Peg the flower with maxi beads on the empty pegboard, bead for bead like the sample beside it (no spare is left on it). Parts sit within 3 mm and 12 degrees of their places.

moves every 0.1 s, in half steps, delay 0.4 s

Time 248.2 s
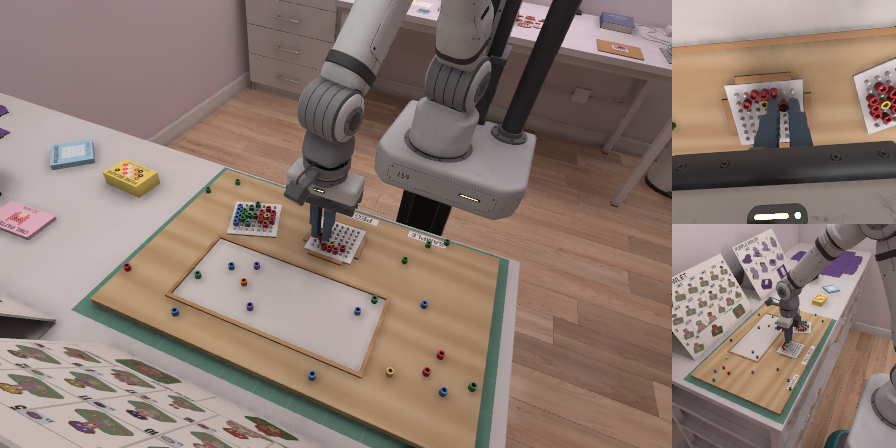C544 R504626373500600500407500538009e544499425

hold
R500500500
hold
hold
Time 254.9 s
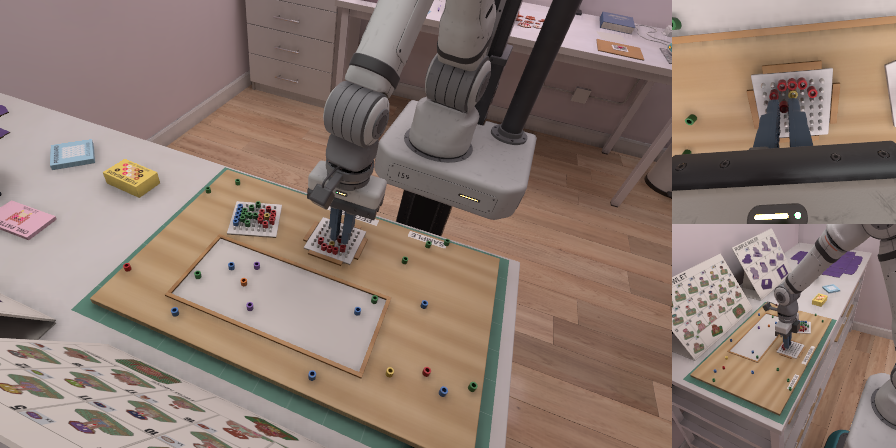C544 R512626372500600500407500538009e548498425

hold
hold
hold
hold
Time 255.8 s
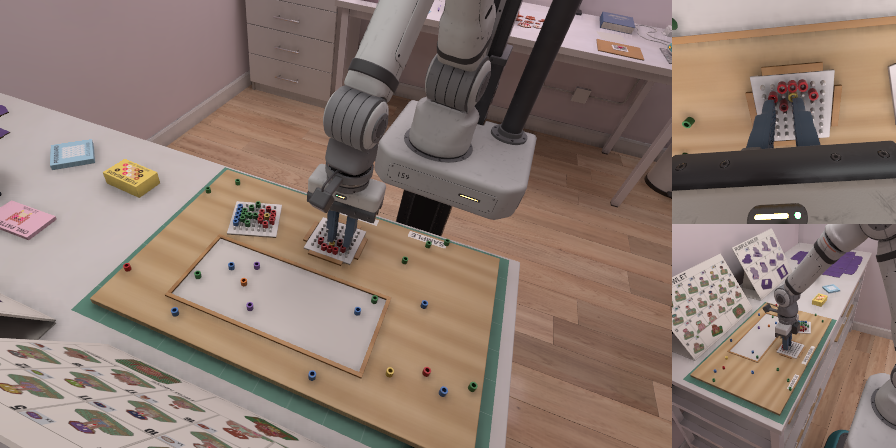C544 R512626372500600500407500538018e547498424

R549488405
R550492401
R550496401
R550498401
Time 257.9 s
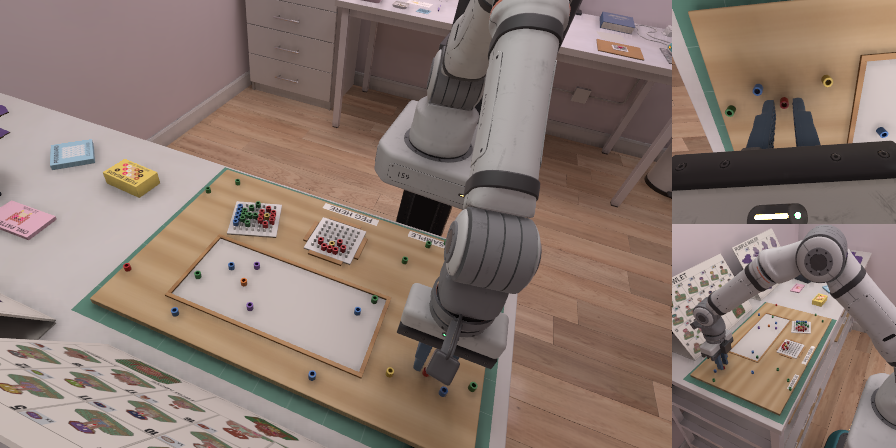C544 R541628316500600500407500538018e558518392

hold
hold
hold
R500496500
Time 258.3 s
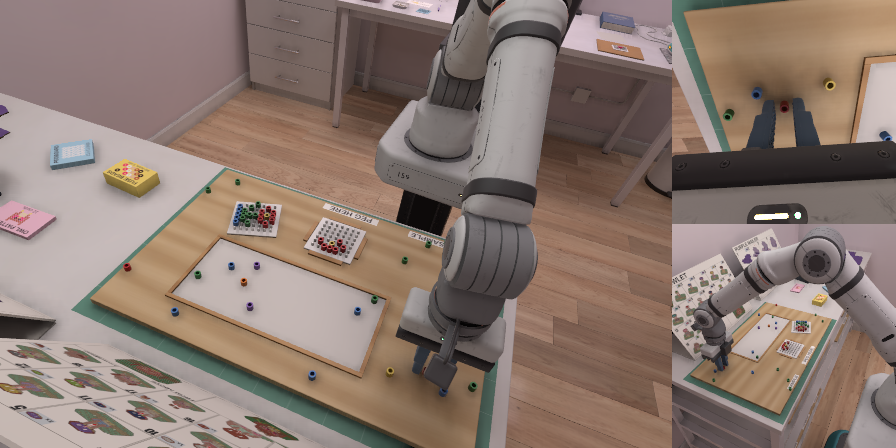C544 R541629316500600500407500538016e558518392

R500480500500500500497
R500464502
R500468502
hold
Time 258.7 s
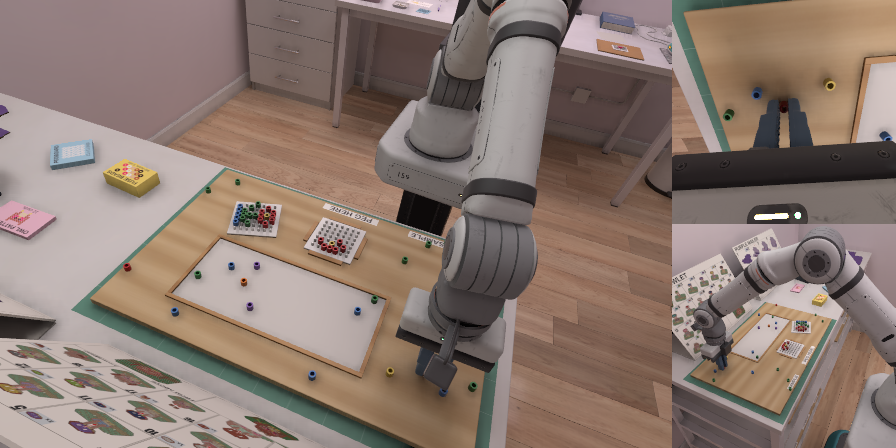C544 R541628315500600500407500538009e558518392

hold
hold
R490494518
R479488538
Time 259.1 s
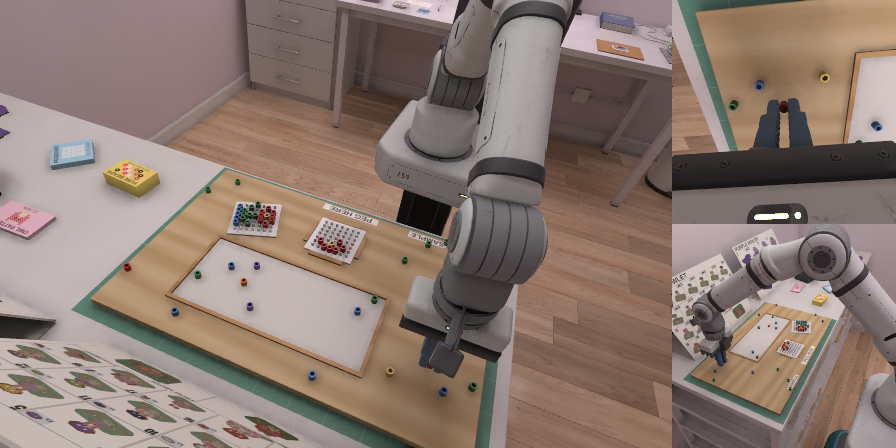C544 R541623316500600500407500538008e558516394

R467484563
R459486577
R453490585
R453492587
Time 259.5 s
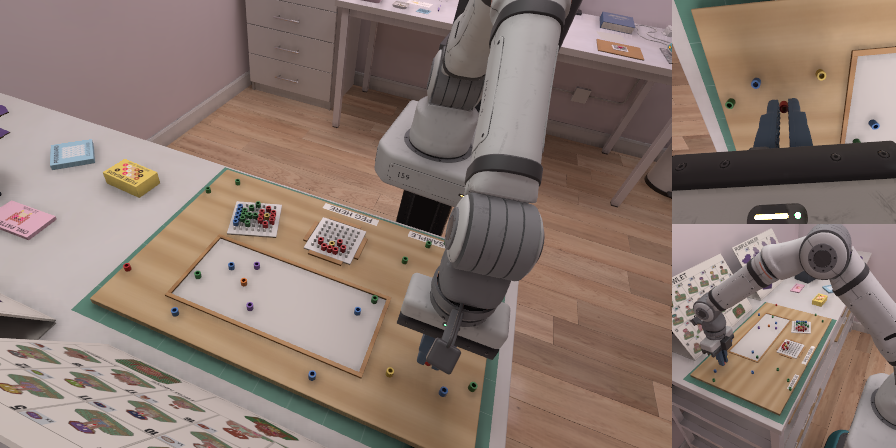C544 R539622319500600500407500538008e557514396

R453496587
R453498589
R451500587
R453502587
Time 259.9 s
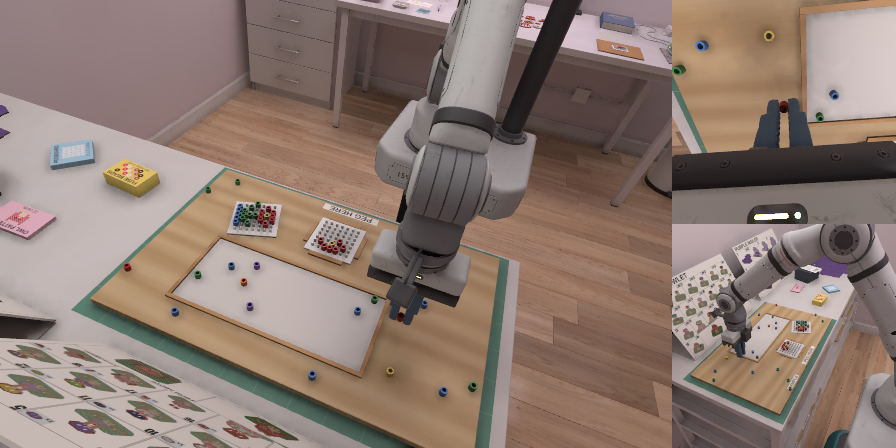C544 R530620336500600500407500538008e554506407

R453504587
R453506587
R457508579
R465512565
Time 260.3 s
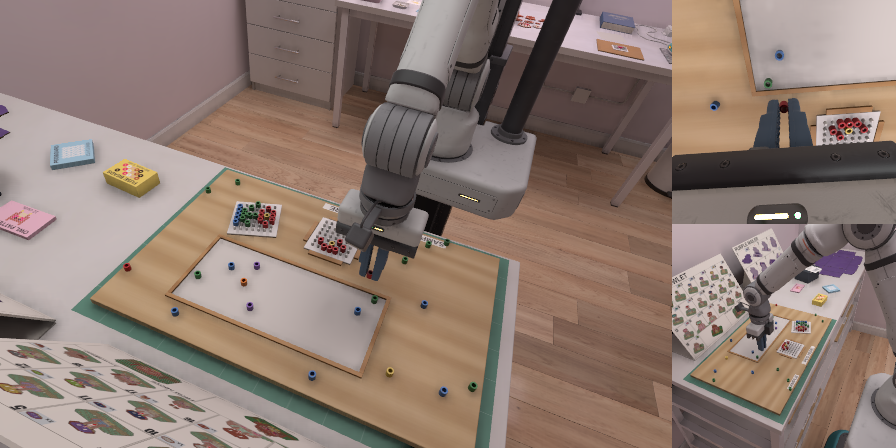C544 R520620354500600500407500538008e551500418

R477512546
R484510528
R492510512
R498514504
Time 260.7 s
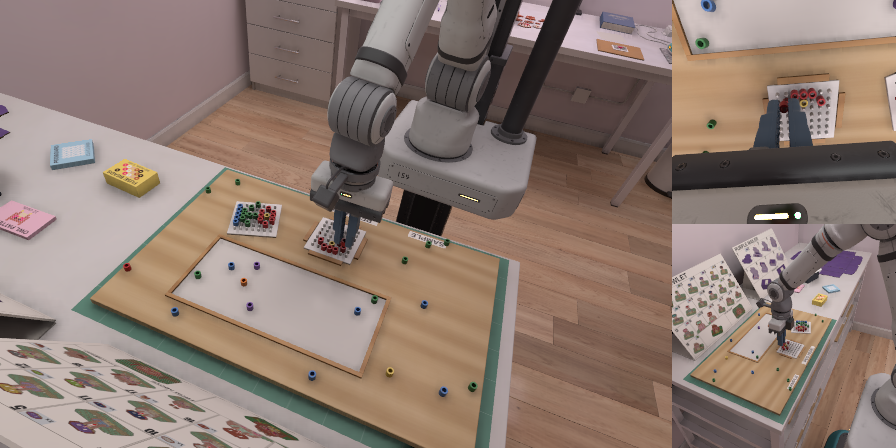C544 R511622370500600500407500538008e549498426

R500514500
R500512498
R500508498
R502506498
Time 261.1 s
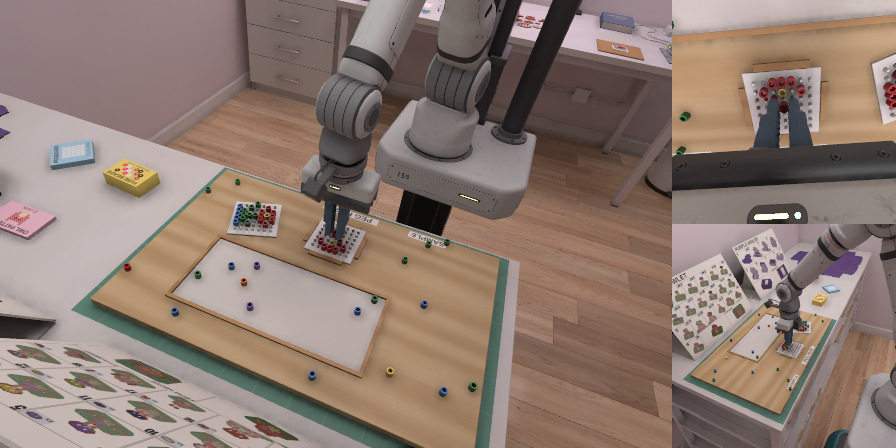C544 R509624374500600500407500538008e547498426

hold
R500502500500500500510
hold
hold
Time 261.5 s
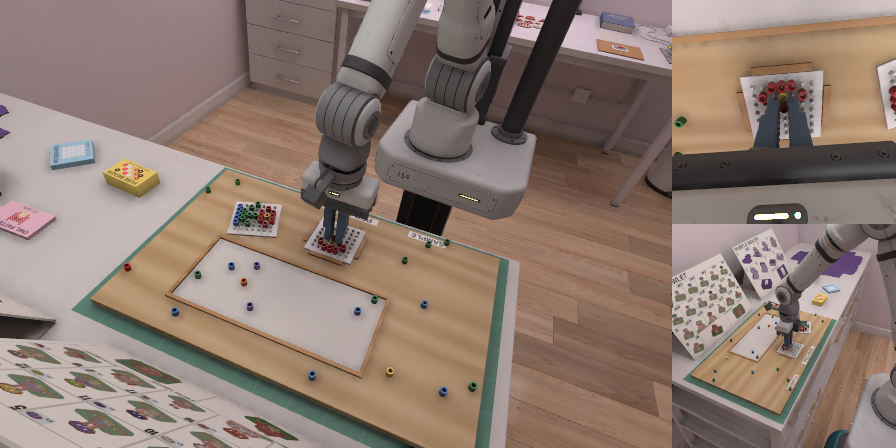C544 R509626373500600500407500538008e546499425

hold
hold
hold
R480494494
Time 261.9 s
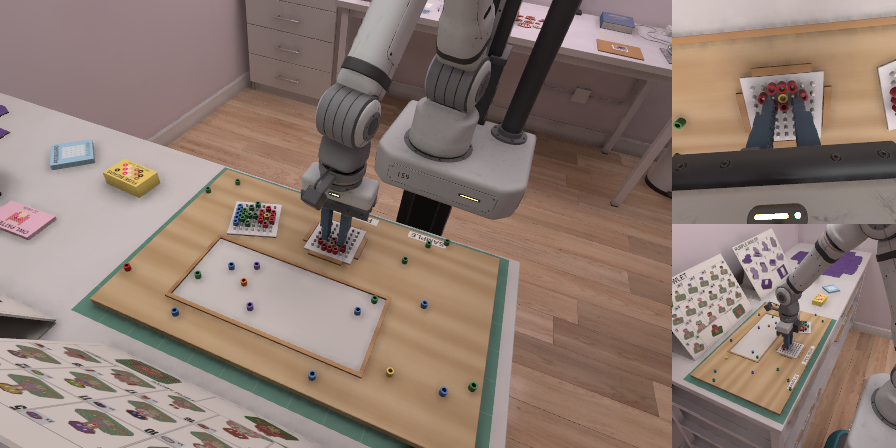C544 R509626373500600500407500538018e546499425

R456488489
R428486483
R410488479
R400490476
R398492476
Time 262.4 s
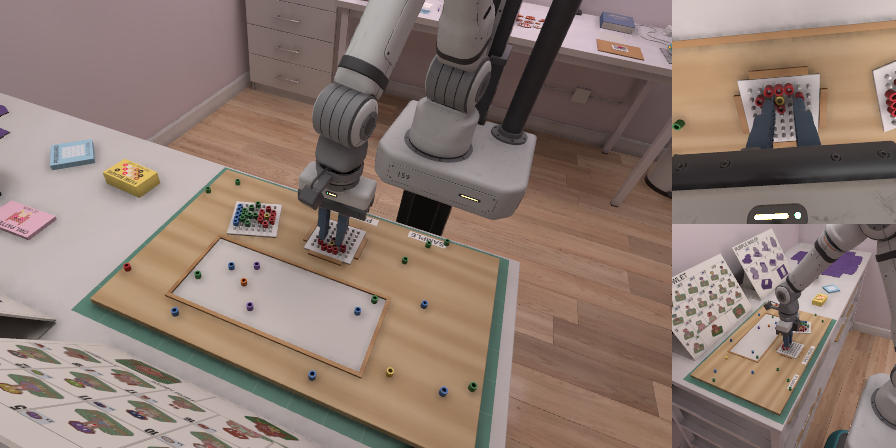C544 R505625372500600500407500538018e544499424

R398492476
R398494476
R398498476
R400498476
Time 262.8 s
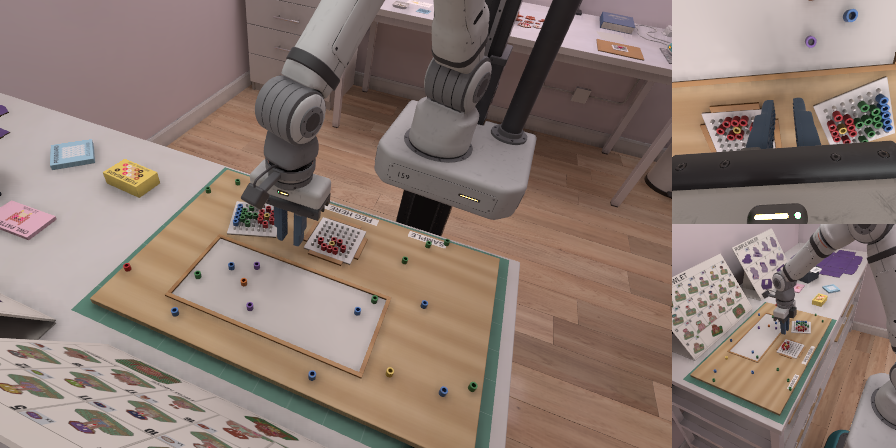C544 R485623368500600500407500538018e535505420

R400500476
R398502476
R398504476
R400504476
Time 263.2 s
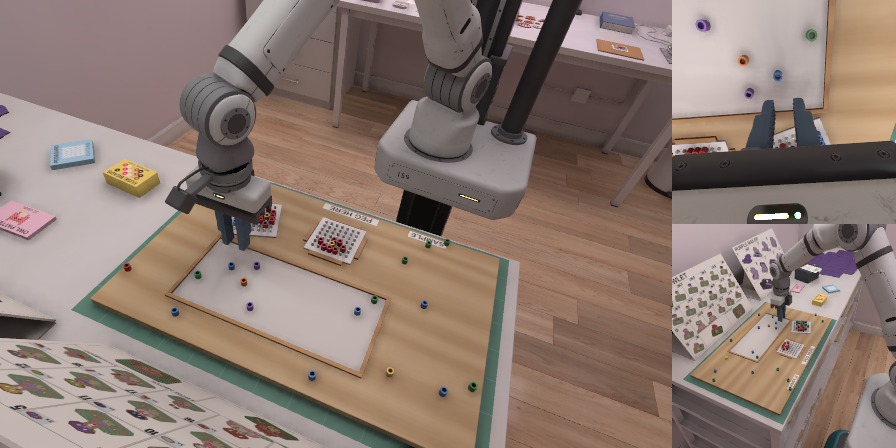C544 R464623363500600500407500538018e523514416

R406506477
R416510481
R438510485
R458508491
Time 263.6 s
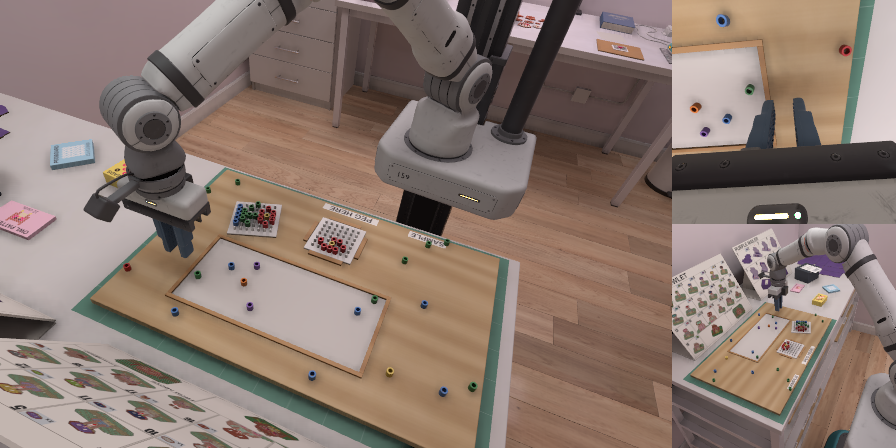C544 R443623358500600500407500538018e510528411

R480504494
hold
hold
hold
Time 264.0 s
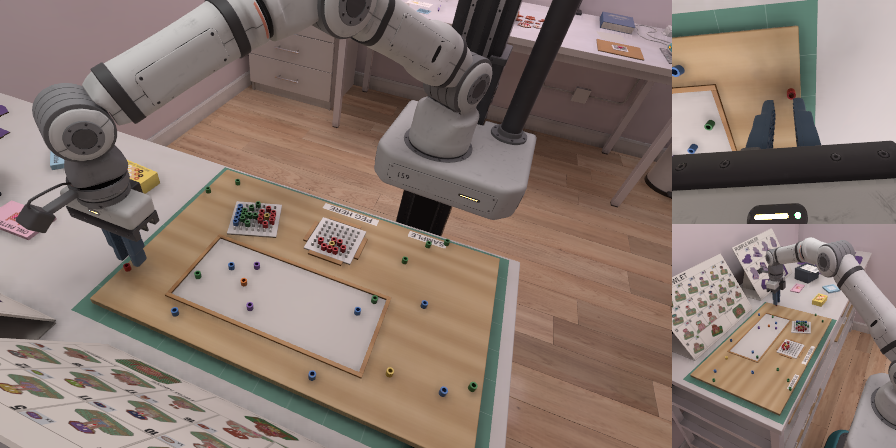C544 R429625355500600500407500538018e502542408

hold
R500510500
R500518500
R500518500
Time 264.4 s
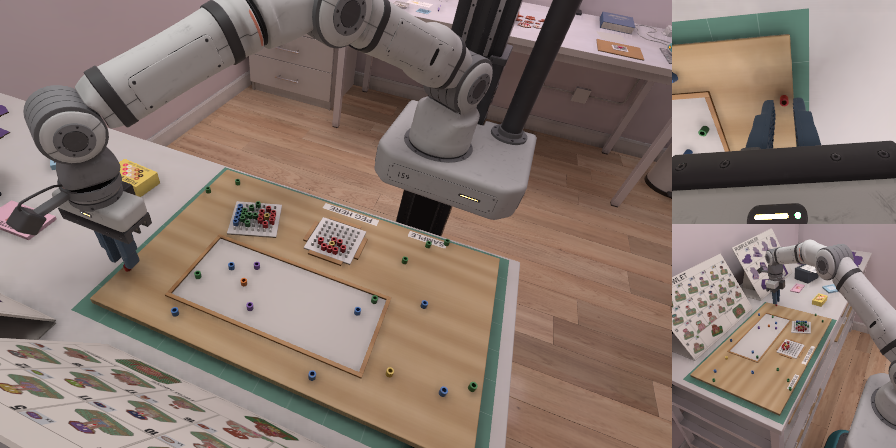C544 R429626354500600500407500538018e501543408

R500510500
hold
R500502500
R500500500500500500489
hold
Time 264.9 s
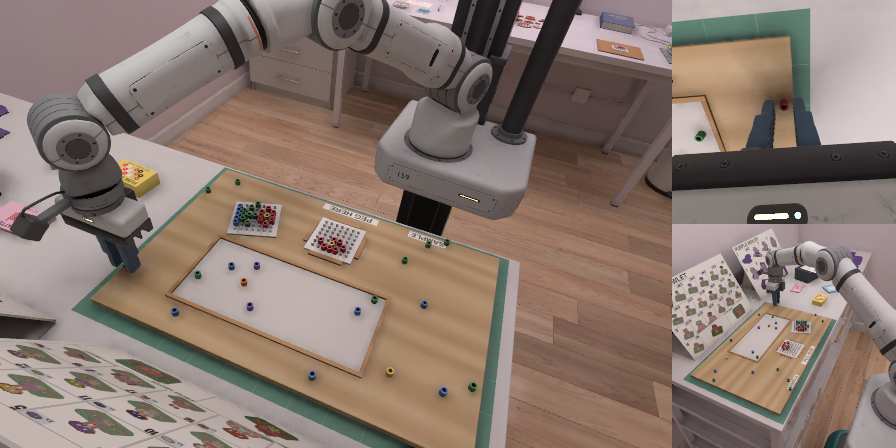C544 R429628354500600500407500538018e501544408

hold
hold
hold
hold
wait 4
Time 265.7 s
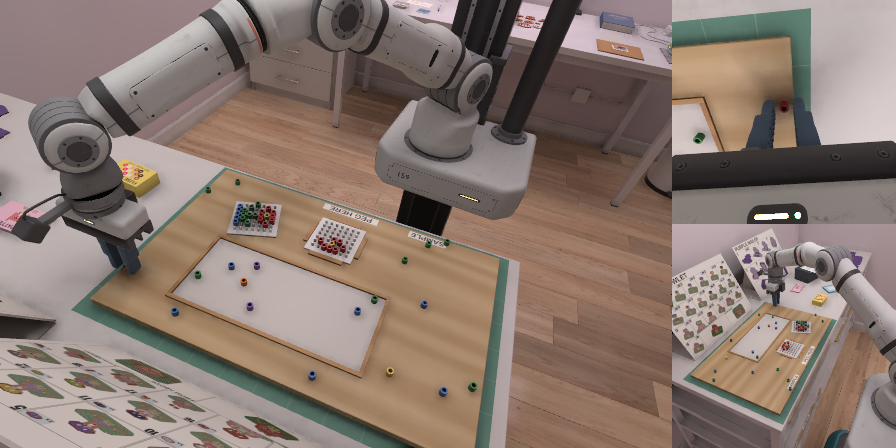C544 R429629354500600500407500538018e501544408

R500496500
R500480500
R500464500
R502468500
hold
R500498500
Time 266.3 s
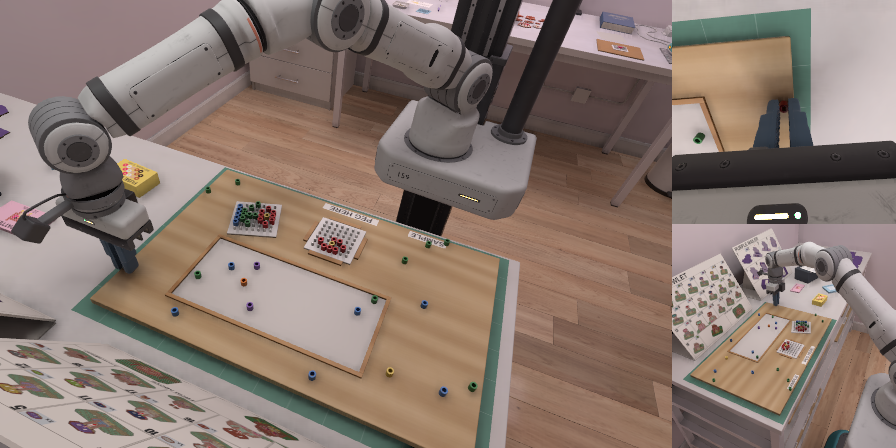C544 R428628354500600500407500538009e501544408

hold
hold
hold
R520494506
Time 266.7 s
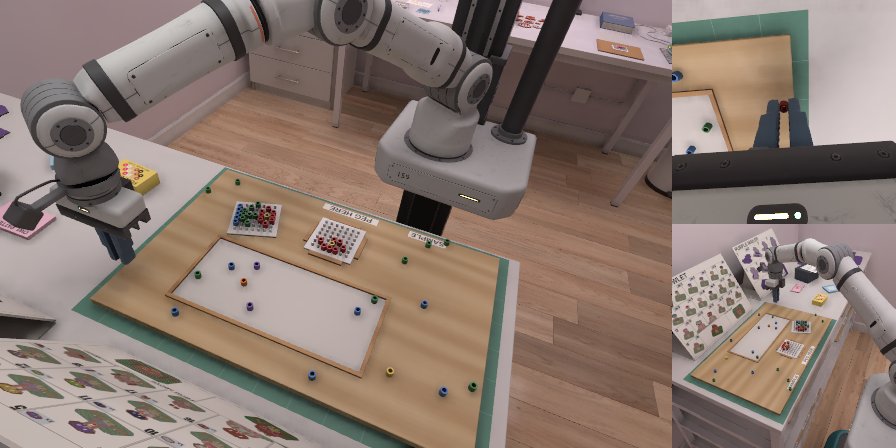C544 R429624354500600500407500538009e501542408

R544488511
R574484519
R590488525
R598490528
R600490528
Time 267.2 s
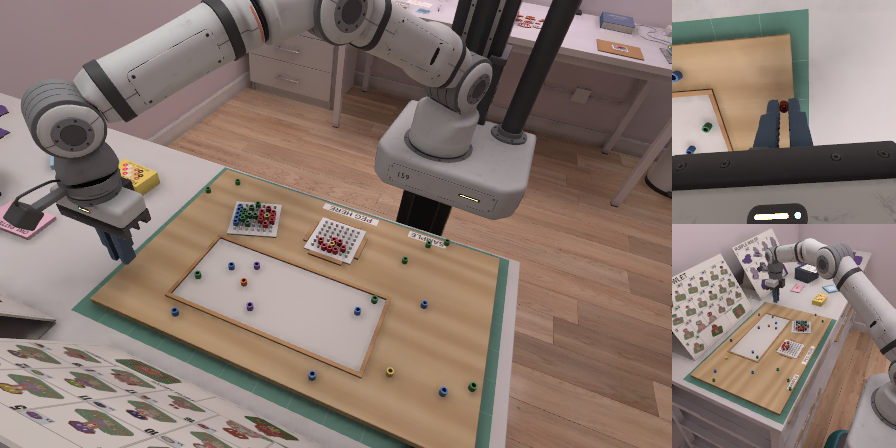C544 R431623355500600500407500538009e504537409

R602494526
R602496526
R600498526
R600500528
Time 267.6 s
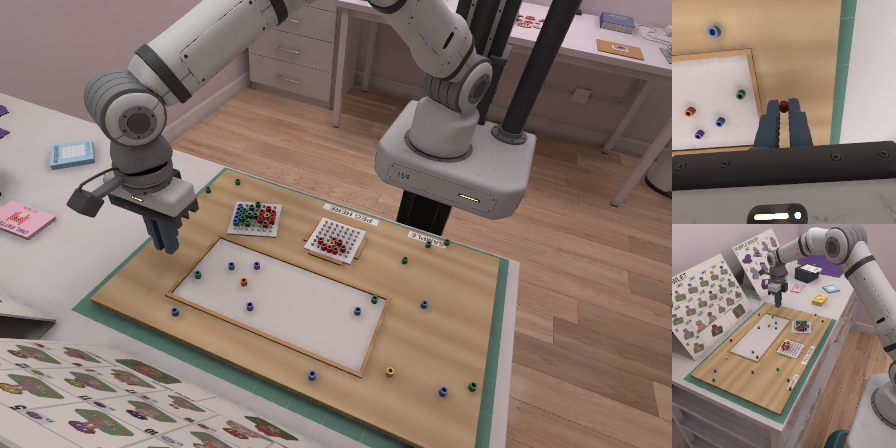C544 R449621360499600500407499538009e517520414

R600502526
R600502526
R600504526
R598506526
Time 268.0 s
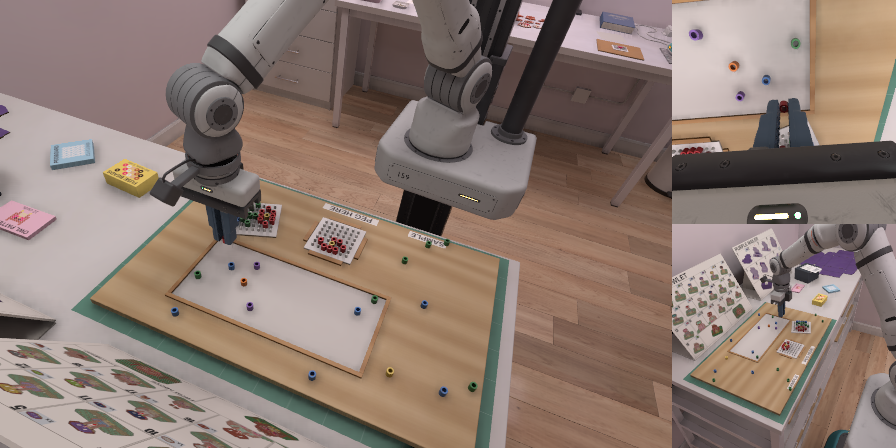C544 R470620365499600500407499538009e529508419

R590510525
R576510521
R554510515
R532508509
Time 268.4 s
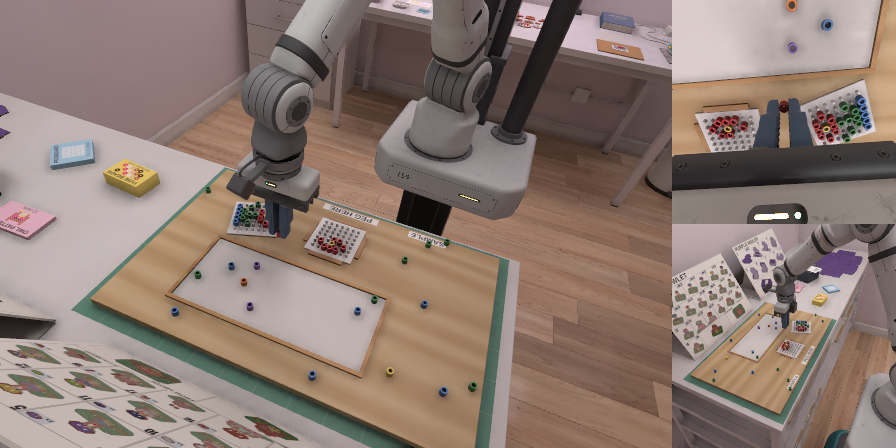C544 R491621371499600500407499538009e541501425

R514512504
R504514500
R502514500
R500512500
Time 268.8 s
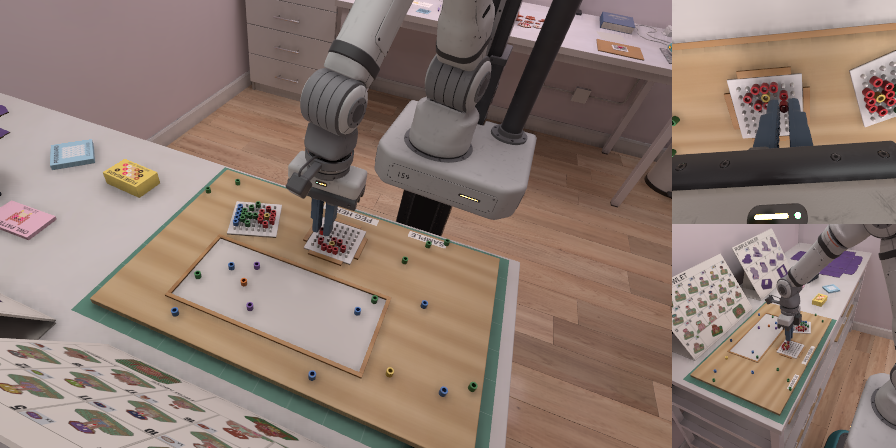C544 R506623374499600500407499538009e546498427

R500508500
R500506500
hold
R502502500500500500509
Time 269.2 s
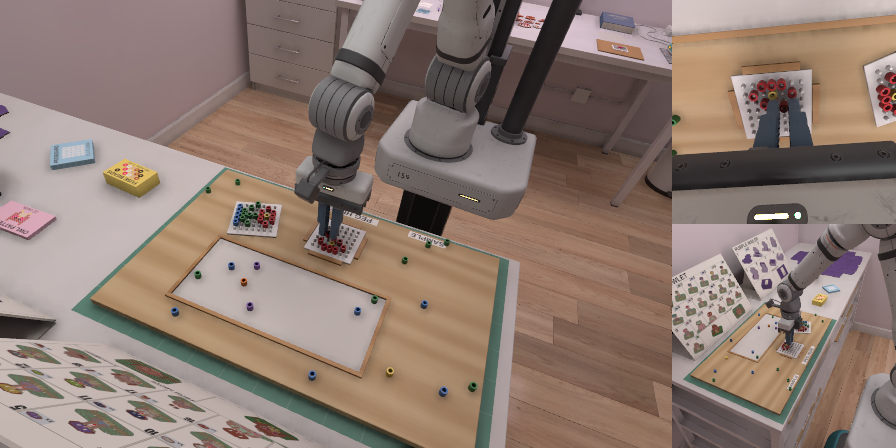C544 R507625375500600500407500538009e545498426

hold
hold
hold
hold
